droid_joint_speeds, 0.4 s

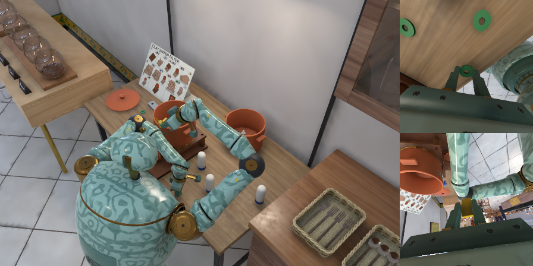R joints 141 27 -79 103 -69 72 153, 427 55 450, 0 72 -70, -100 1 0, 25. L joints 110 5 -109 111 -120 93 -1, 393 -4 37, -2 11 -99, -98 -20 -1, 31. Torso joints 159. Base. Camera -351 -602 1429, 59 37 -72, 52 -85 -1

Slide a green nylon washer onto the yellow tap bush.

[0.00, 0.00, 0.00, 0.00, 0.00, 0.00, 0.00, 0.87, 0.28, 0.85, -0.01, 0.63, 0.06, -0.05, -0.24, 0.79, 0.000, 0.000, 0.000, 0.000]
